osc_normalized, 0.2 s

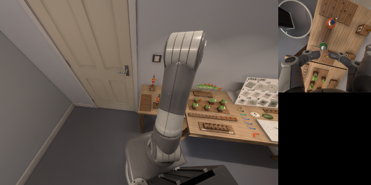R 425 -291 208, 8 11 -99, 99 -15 6, 23, tips 0 -25 158, 30 125 157, 0 21 160, -30 124 157. Camera 14 133 871, 61 -18 -77, -29 -96 0

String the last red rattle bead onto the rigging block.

[0.009, -0.026, 0.124, -0.121, 0.028, -0.055, 0.79, 0.000, 0.009, 0.000, 0.000, 0.000, 0.000, 0.000, -0.007, 0.003, 0.000, 0.000, 0.000]
